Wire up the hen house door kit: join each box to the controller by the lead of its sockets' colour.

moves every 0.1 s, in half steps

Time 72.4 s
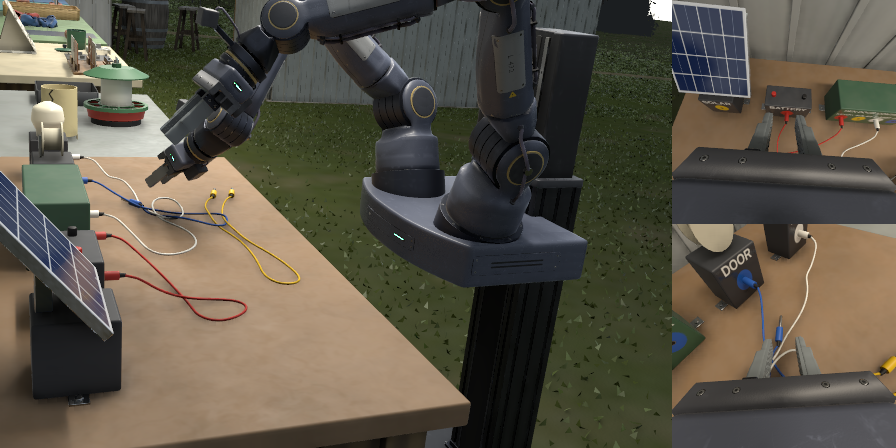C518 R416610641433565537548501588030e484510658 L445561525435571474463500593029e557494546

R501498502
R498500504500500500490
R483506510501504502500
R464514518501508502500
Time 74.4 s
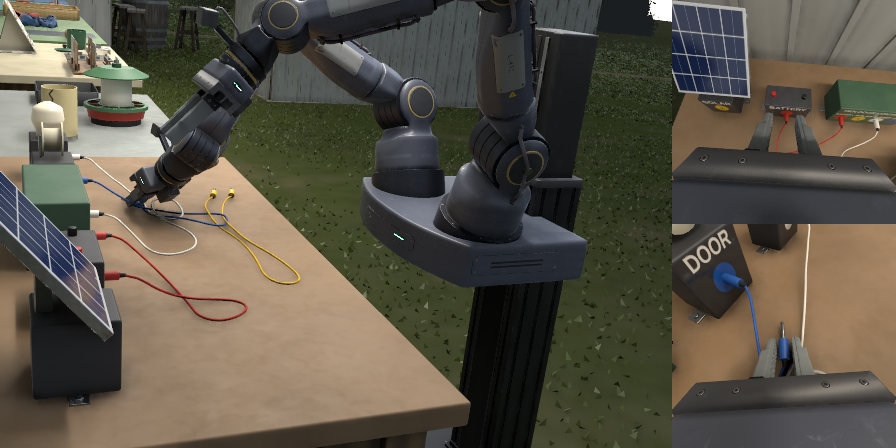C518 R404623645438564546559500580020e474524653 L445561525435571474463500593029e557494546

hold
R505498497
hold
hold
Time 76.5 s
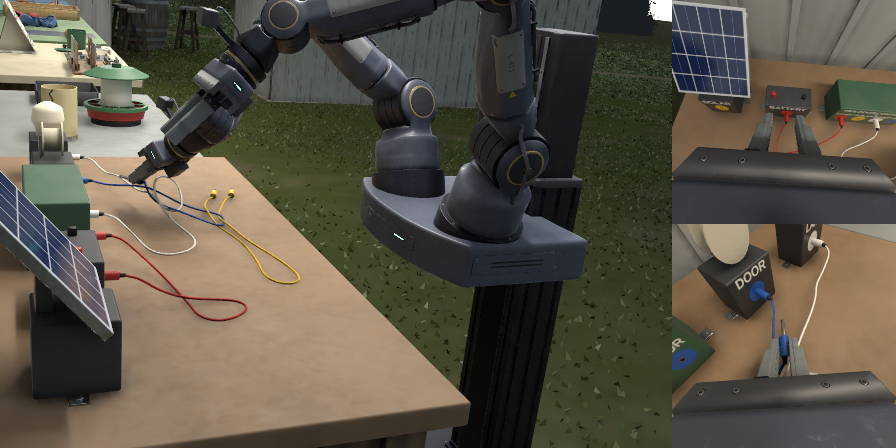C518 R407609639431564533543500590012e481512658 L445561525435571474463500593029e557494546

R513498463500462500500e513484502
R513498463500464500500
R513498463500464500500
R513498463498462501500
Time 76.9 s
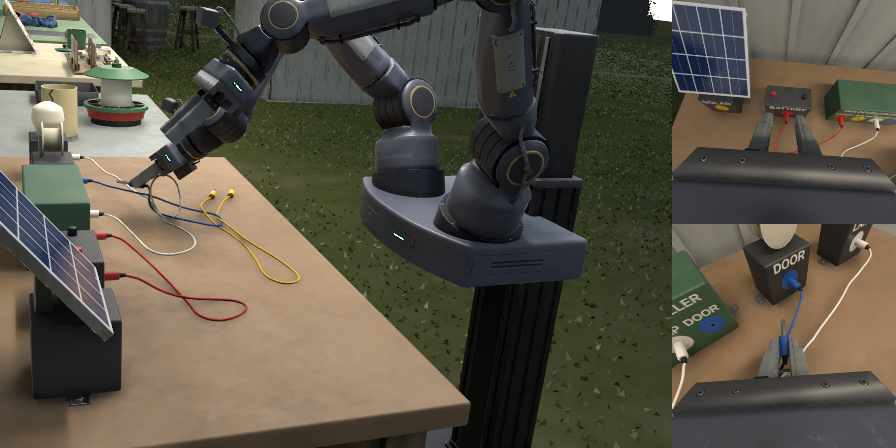C518 R409609631424564513517500599012e483509660 L445561525435571474463500593029e557493546

R516498463497462499500
R518498462499462498500
R516496463500464500500
R516498463500462500500
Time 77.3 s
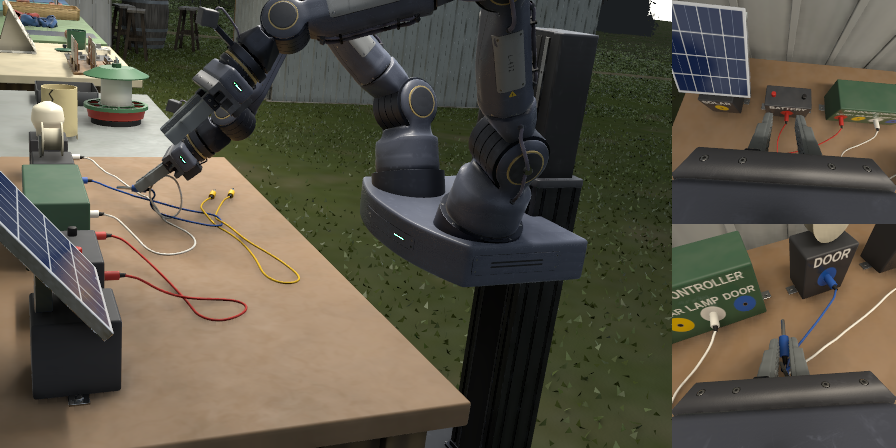C518 R412609623424564491489500599012e484507664 L445561525435571474463500593029e557493546

R512498461498462501500
R496508461498468501500
R479518459498474501500
R469522469500484500500
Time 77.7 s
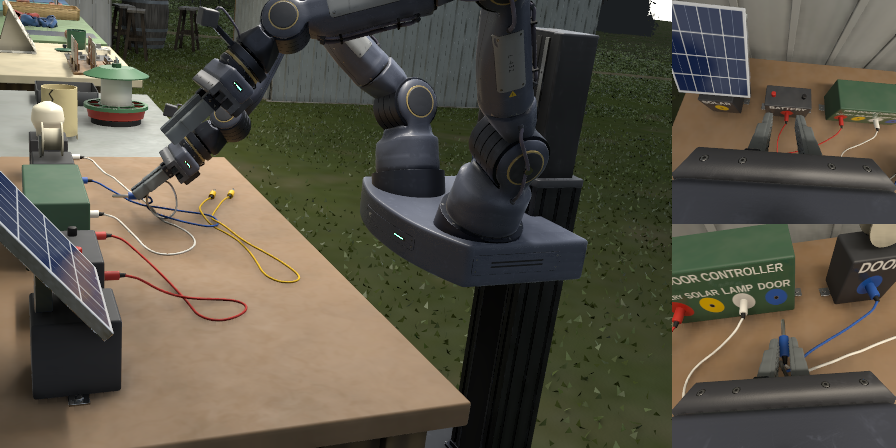C518 R411611614428564473465500594012e480510668 L445561525435571474463500593029e557493546

R469518481
R479510491
hold
hold
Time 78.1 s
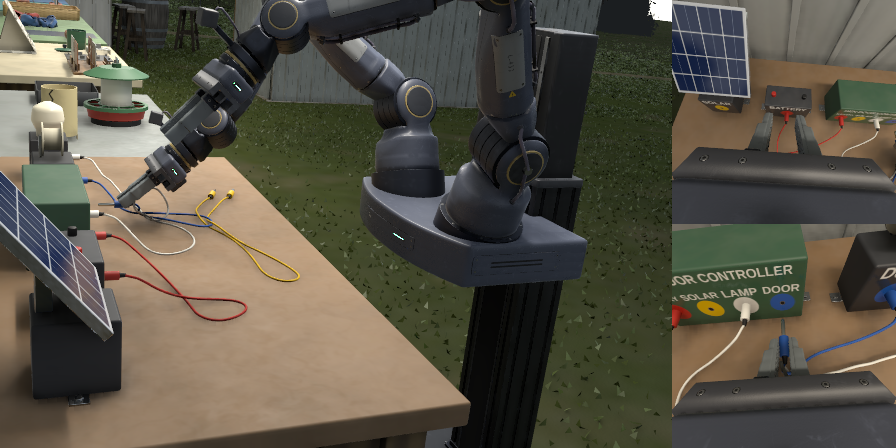C518 R406614611429564471463500593012e478514666 L445561525435571474463500593029e557493546

hold
R501498502
R498498501
R483498494
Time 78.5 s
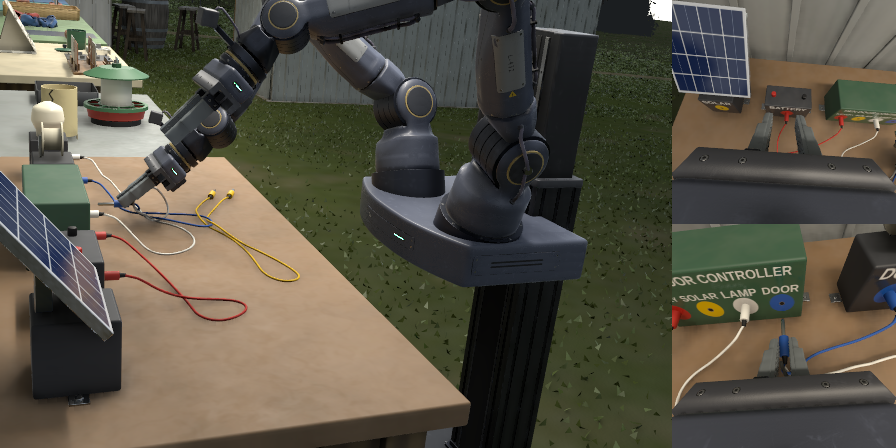C518 R406614611429564471463500593012e478514666 L445561525435571474463500593029e557493546

R466498489
R465498488
R473498490
R476496491
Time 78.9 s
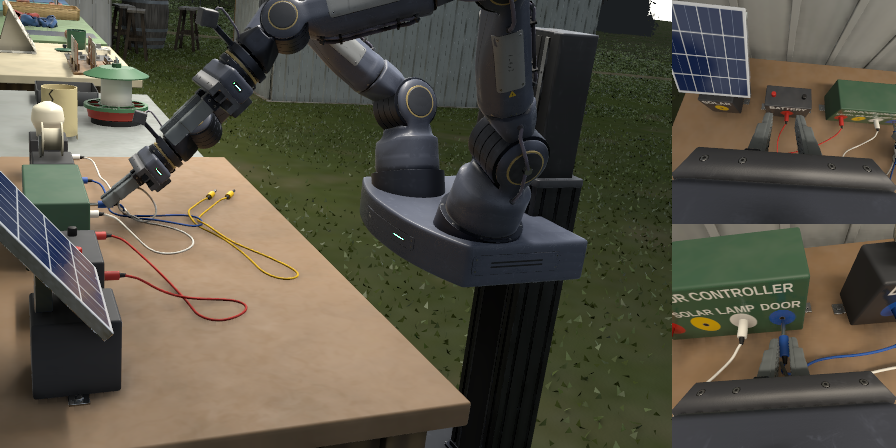C518 R399614608429564471463500593012e477516662 L445561525435571474463500593029e557493546

R476496491
R471498489
R468496488499502503500
R464494486
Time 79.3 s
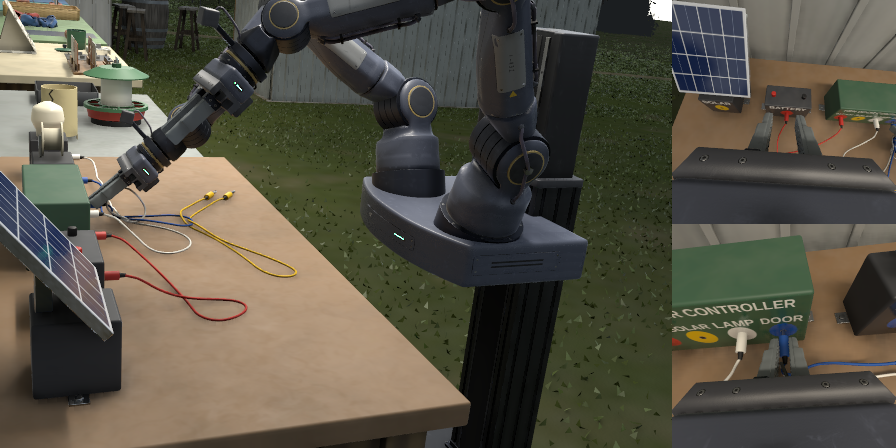C518 R394614606429565472463500593012e476518657 L445561525435571474463500593029e557493546

R463494487499500505500e495520475
R464494489
hold
hold
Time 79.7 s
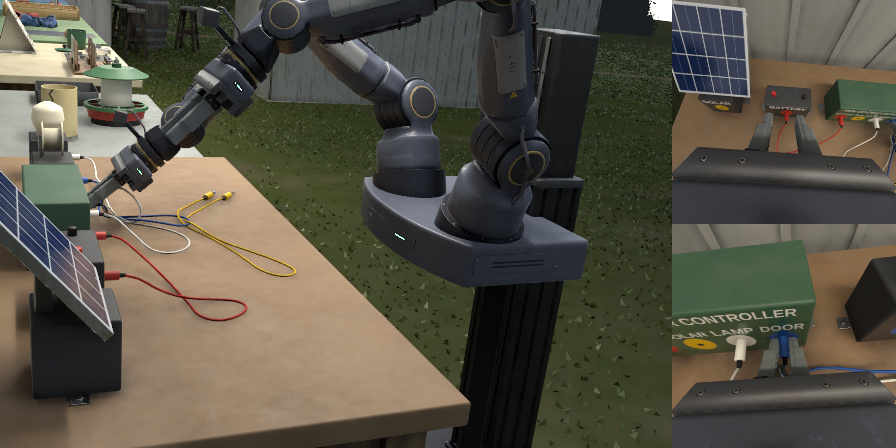C518 R391614605429565472463500593012e477520654 L445561525435571474463500593029e557494546

R484494496
R495494499
R504496502499500503500
R505496501
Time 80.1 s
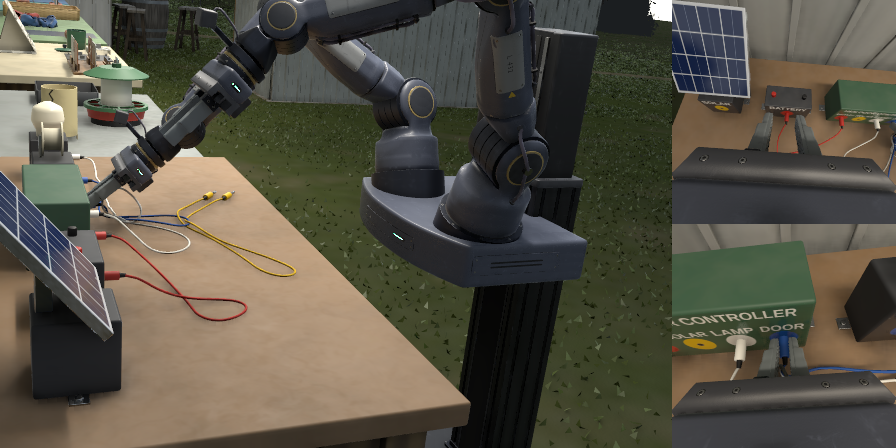C518 R391614605429564472463500593012e477519655 L444561525435571474463500593029e557494546

R505496501
hold
hold
R505496501500500500517
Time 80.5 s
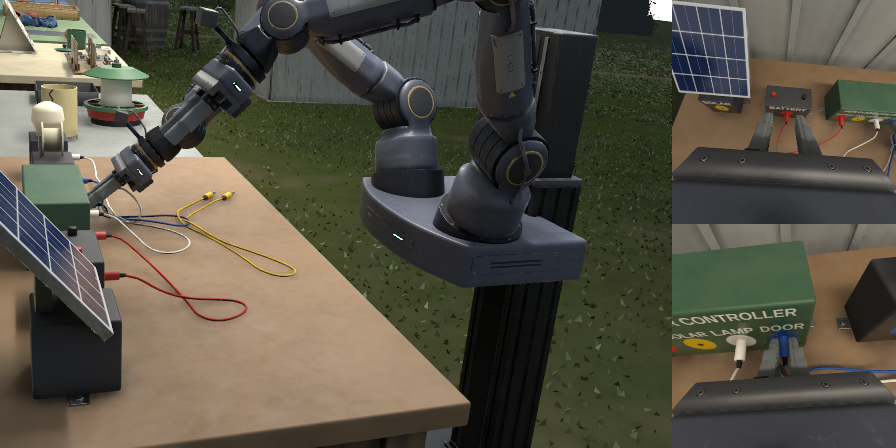C518 R391614605429564472463500593012e476519655 L445561525435571474463500593029e557494546

hold
hold
hold
hold
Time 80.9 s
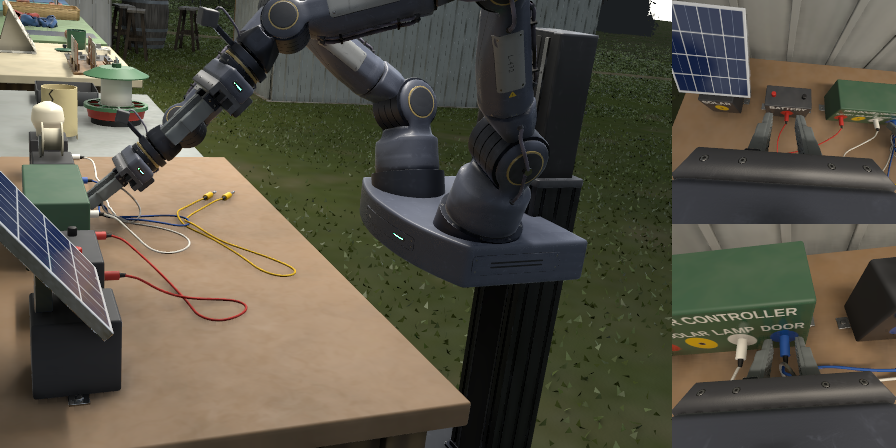C518 R392614605429564472463500593029e477519655 L445561525435571474463500593029e558493546

R502500503
R504498502 L500502504
R521486509 L501510527496508500500
R542468517 L503520554491516500500
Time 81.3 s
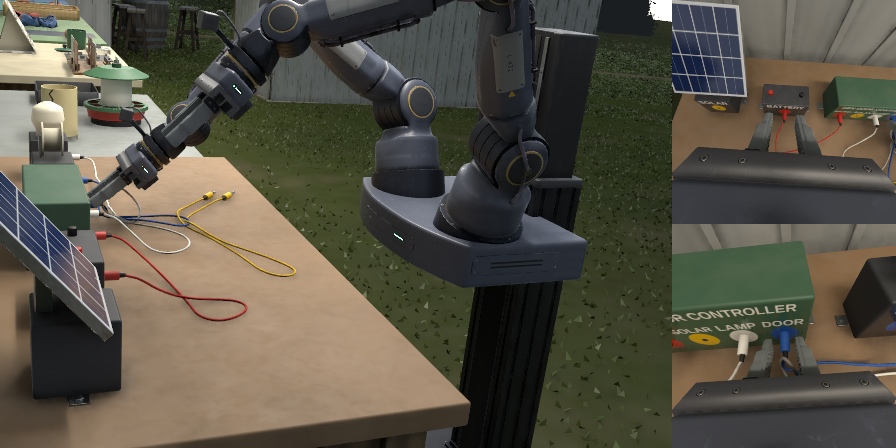C518 R395612607429564472463500593029e477517657 L445563529434570475467502594029e557493546

R556450533 L502528580487524501500
R553440545 L503536597484530500500
R523456572 L502542605484532500500
R490476595 L503544606483534503500
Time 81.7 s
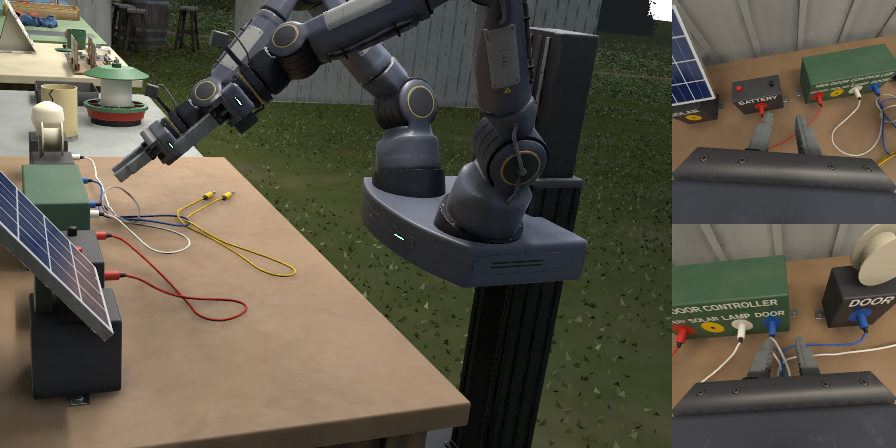C518 R402602619429564472463500593029e484506668 L445571549429568482488514598029e555492551

R471492606 L500544606484534504500
R470492605 L500542606484534504500
R469490607 L503544606484534504500
R469488607 L503542606487536505500
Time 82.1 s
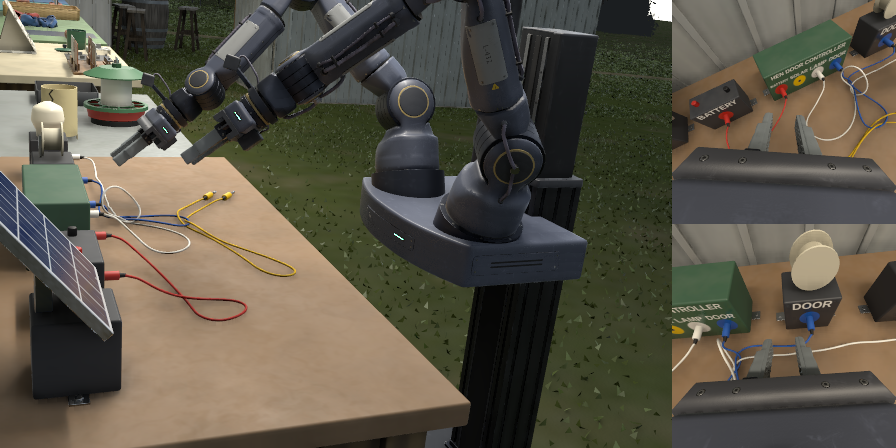C518 R395600641429564472463500593029e484507686 L444580572423564493512525596029e548492558

R470490605 L500538601490536506500
R471490606 L500538601492538507500
R472492604 L498536598496538505500
R472490596 L497530592499538503500
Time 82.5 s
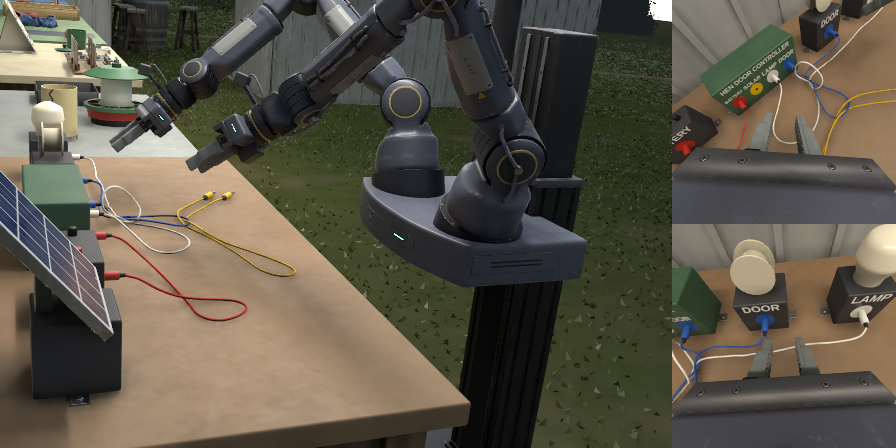C518 R388599664429564472463500593029e485509702 L444589593422561511537531588029e539498555

R477492577 L495528584503538501500
R486494552 L493524577506538499500
R493496525 L495522572509538495500
L496520569509538495500
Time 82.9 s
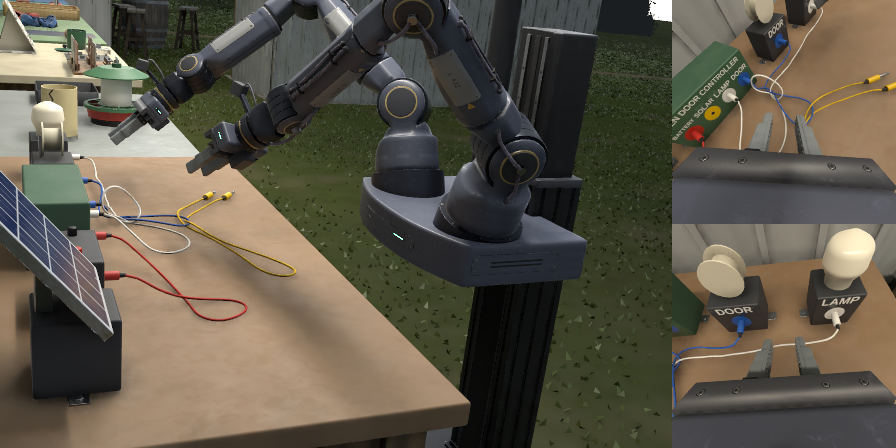C518 R385598673429564471463500593029e486512709 L442594610430562535560526575029e530506552

L496520566508538493500
L496520566508538493500
R503498501 L497520568507538492500
L498520565507536492500
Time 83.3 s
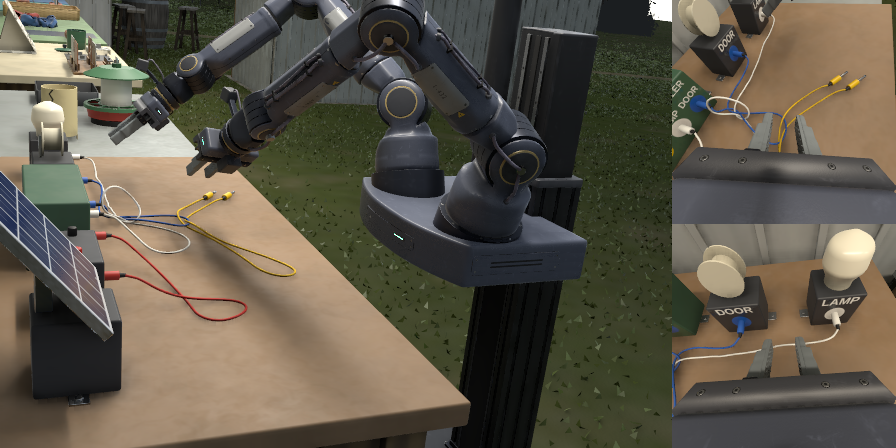C518 R385598673429564472463500593029e486512709 L441599625446563556580518557029e522513553

L496520566507536492500
L498520565505536493500
L499520563504538491500
L499518563504538491500
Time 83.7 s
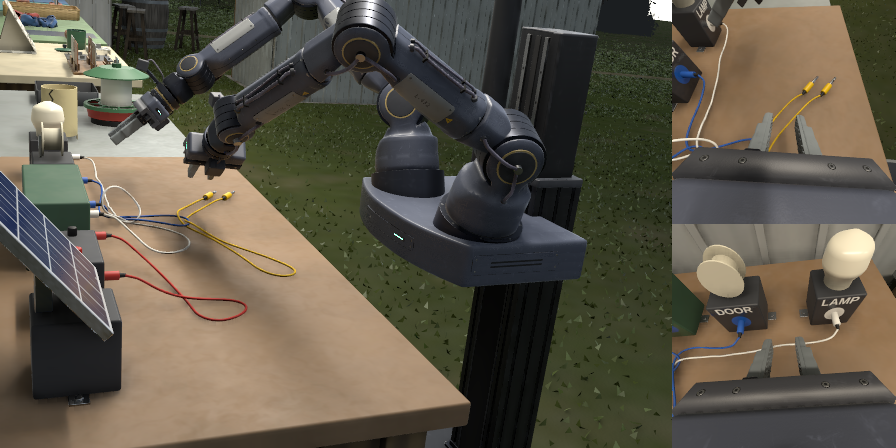C518 R385598674429564472463500593029e486512709 L439604639468564570594511533029e513521560

L499520563502536492500e457552545
L499520563501536490500
L501520562501536490500
L499516556502534492500
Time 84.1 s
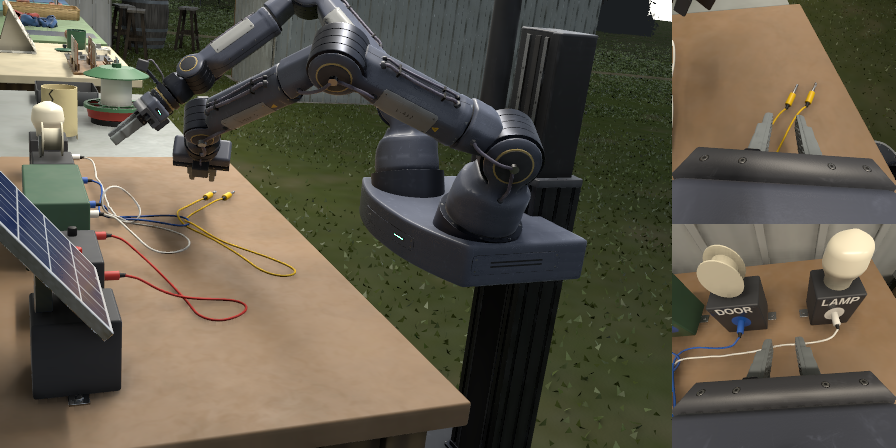C518 R385598674429564472463500593029e486512709 L439609653493565576600503507029e504532572

L501514543501526493500
L501510530500518496500
L502502515
L502498503500502500500
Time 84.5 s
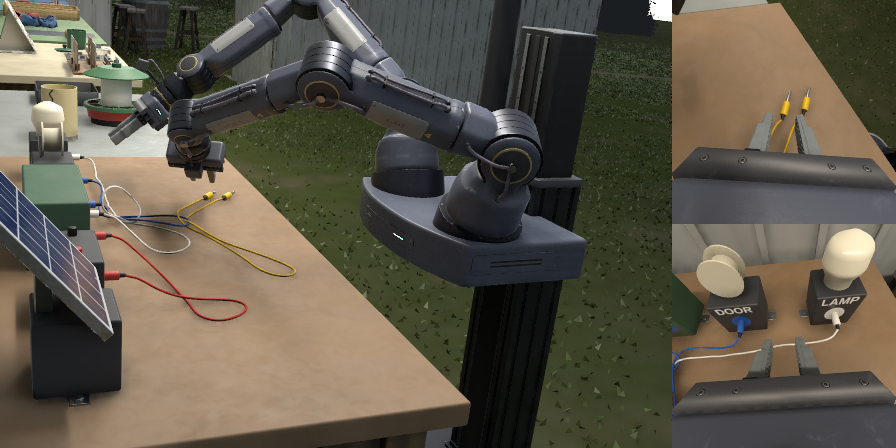C518 R385598673429564472463500593029e486512709 L438611658503565576600500495029e500541580

hold
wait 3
R503498498 L503498498
R505496497 L502498496
L502498496
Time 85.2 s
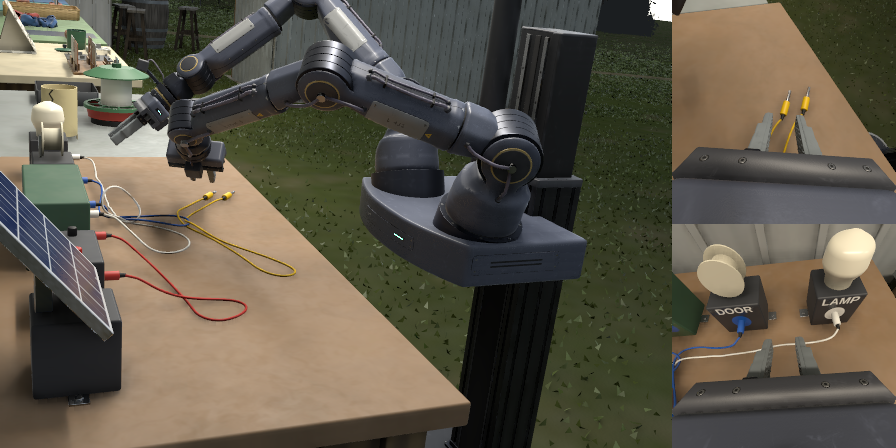C518 R385598673429564472463500593029e486512709 L438610658503565576600500495029e500541580

hold
hold
L504508516500498500505
L506520531502496499500
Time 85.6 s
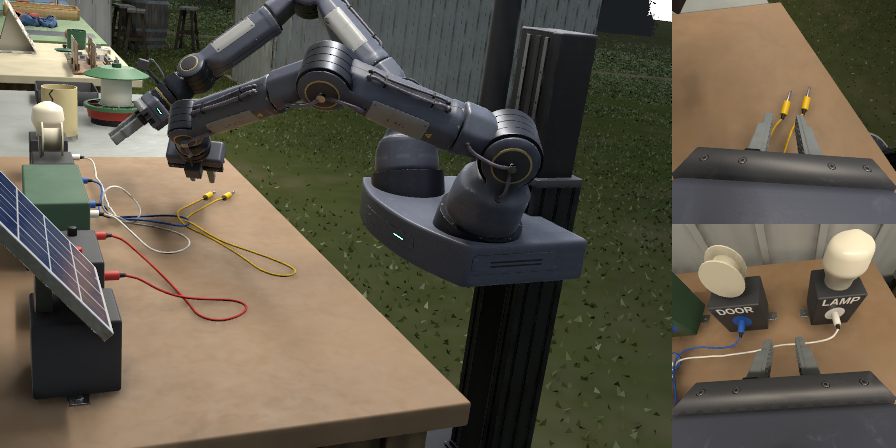C518 R385598673429564472463500593029e486511709 L438611659503565576600500496029e500541581

R502498499 L509526541502494499500
L507526540500494500500
L508526534500496500500
L504524523
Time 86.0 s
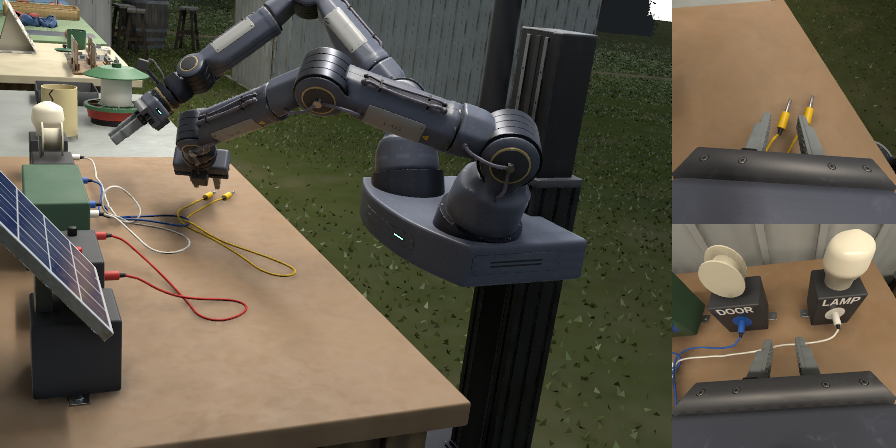C518 R385598673429564472463500593029e486512708 L439617667501564577600500499034e499544586

L503522514501498502500
L503518505
L504520502
L502518503
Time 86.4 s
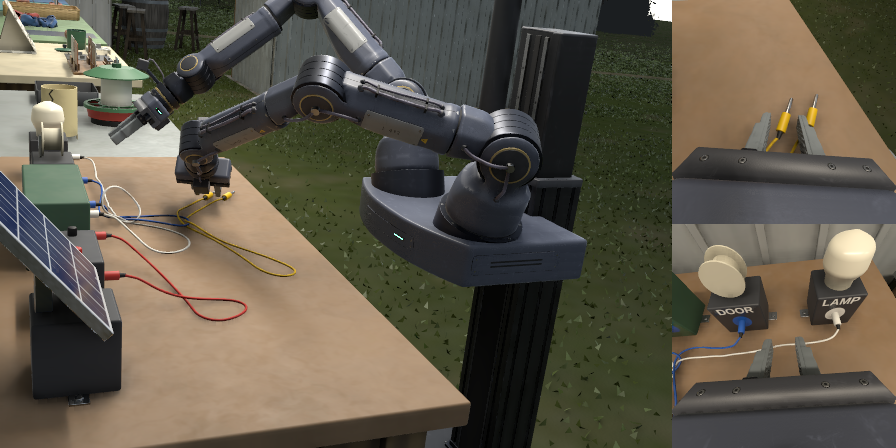C518 R385598673429564472463500593029e486512708 L440622669500564577600500500034e499548587

L501510502
hold
L503498498
L503498498500500500465
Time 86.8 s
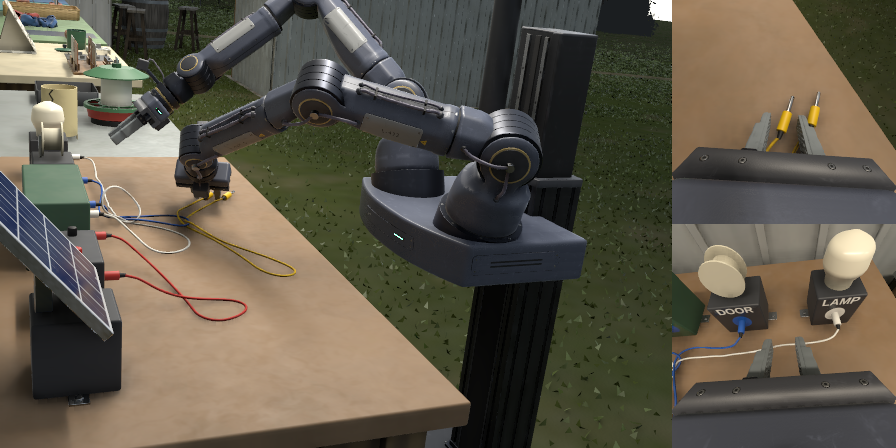C518 R385598673429564472463500593029e486512708 L440624670500564577600500500034e498549587

hold
hold
hold
hold
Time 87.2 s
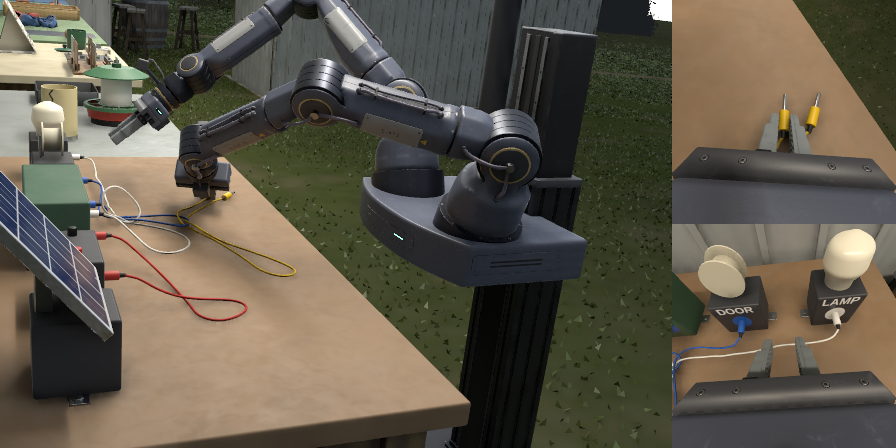C518 R385598673429564472463500593029e486512708 L440624670500564577600500500013e498549587

hold
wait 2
L502472499
L502446496
L506432478500494500500
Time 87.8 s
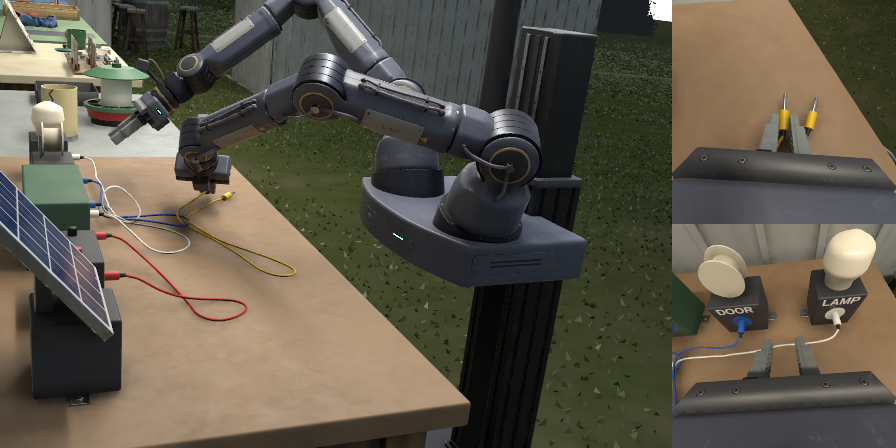C518 R385598673429564472463500593029e486512708 L439618669499564577600500501012e499545587

L510438453500486500500
L510458425500478500500
L513484405500472500500
L516496394500468500500
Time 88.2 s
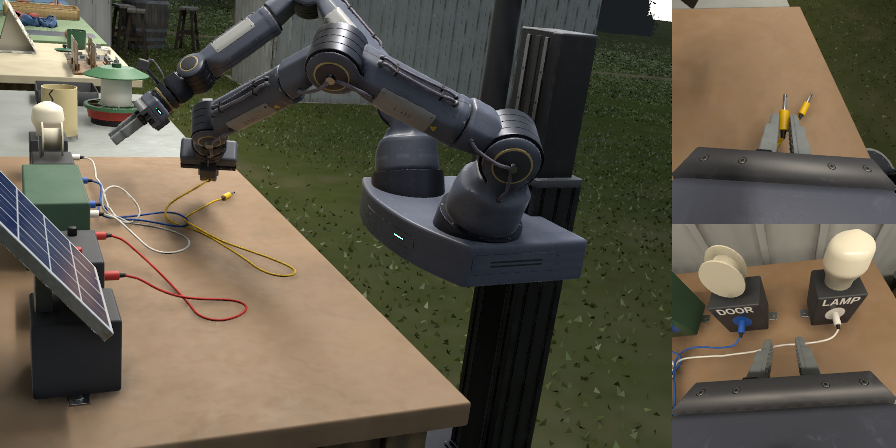C518 R385598673429564472463500593029e486512708 L441610655488564576599500516012e505531573

L515498393500468500500
L514498395500468500500
L515500393500468500500
L517498392500468500500
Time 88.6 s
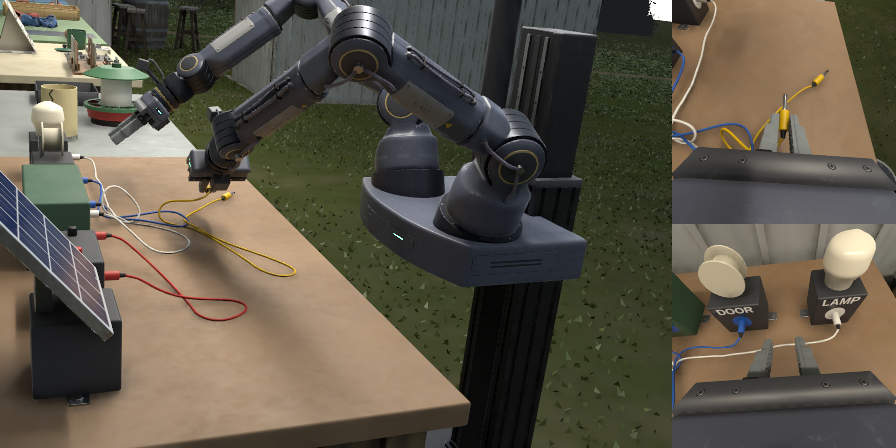C518 R385598673429564472463500593029e486512709 L444610632470564571592500539012e513524555

L517498392500468500500
L516498390500468500500
L515498393500468500500
L515498393500468500500
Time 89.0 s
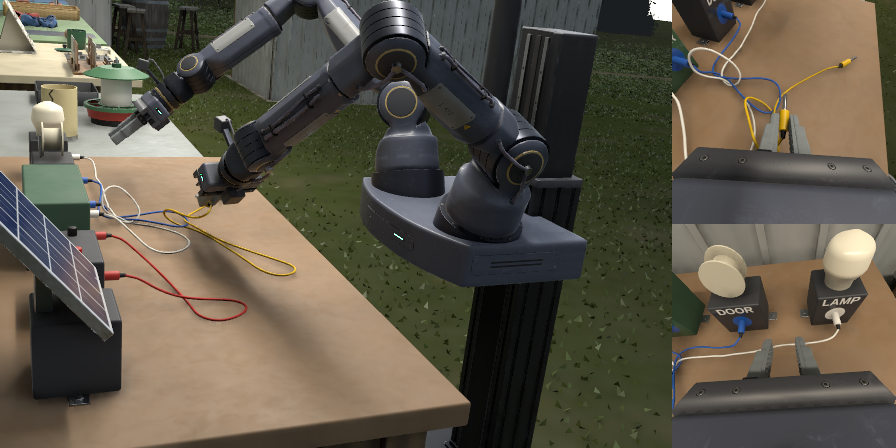C518 R385598673429564472463500593029e486512709 L447610609453564561580500560012e524521540

L516498394500468500500
L517498389500466500500
L517498389500466500500
L516498390500468500500
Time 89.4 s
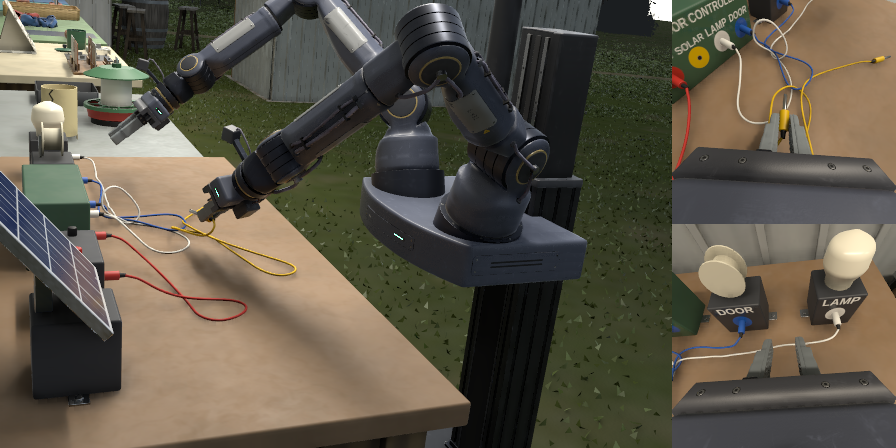C518 R385598673429564472463500593029e486512709 L451609585440564548562500578012e537521527

L517498392500470500500
L517500392500468500500
L517500389500466500500
L517498389500466500500
